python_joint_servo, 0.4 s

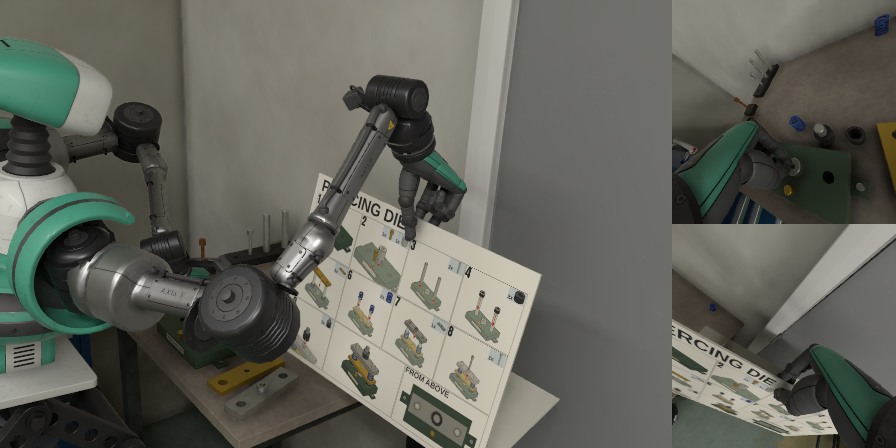R joints 111 75 -62 90 87 -106 12, 445 -439 402, -18 -1 -98, 98 2 -19, 0, tips 16 39 124, 25 50 126, 7 52 124, -10 43 56, -22 42 51. L joints 100 16 -111 127 64 -105 153, 333 32 58, 0 0 -100, -75 -66 0, 0, tips 11 -44 123, 17 -50 125, 7 -45 63, -10 -43 56, -22 -42 51. Torso joints 256. Base. Camera -303 -1242 907, 55 73 -42, 81 -59 4
right.servo_j([1.937, 1.313, -1.085, 1.565, 1.517, -1.854, 0.209])
right.gripper.move(0.000)
right.move_thumb(0.016, 0.039, 0.124)
right.move_index(0.025, 0.050, 0.126)
right.move_middle(0.007, 0.052, 0.124)
right.move_ring(-0.010, 0.043, 0.056)
right.move_little(-0.022, 0.042, 0.051)
left.servo_j([1.741, 0.275, -1.943, 2.210, 1.112, -1.833, 2.678])
left.gripper.move(0.000)
left.move_thumb(0.011, -0.044, 0.123)
left.move_index(0.017, -0.050, 0.125)
left.move_middle(0.007, -0.045, 0.063)
left.move_ring(-0.010, -0.043, 0.056)
left.move_little(-0.022, -0.042, 0.051)
torso.move(0.256)
base.move(0.000, 0.000, 0.000)

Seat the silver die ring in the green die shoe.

right.servo_j([1.939, 1.309, -1.085, 1.561, 1.516, -1.857, 0.210])
right.move_thumb(0.026, 0.076, 0.103)
right.move_index(0.016, 0.027, 0.114)
right.move_middle(0.005, 0.037, 0.117)
right.move_ring(-0.011, 0.042, 0.056)
right.move_little(-0.021, 0.041, 0.051)
left.servo_j([1.751, 0.284, -1.928, 2.221, 1.126, -1.843, 2.670])
left.move_thumb(0.019, -0.074, 0.107)
left.move_index(0.024, -0.018, 0.106)
left.move_ring(-0.011, -0.043, 0.056)
left.move_little(-0.021, -0.042, 0.051)
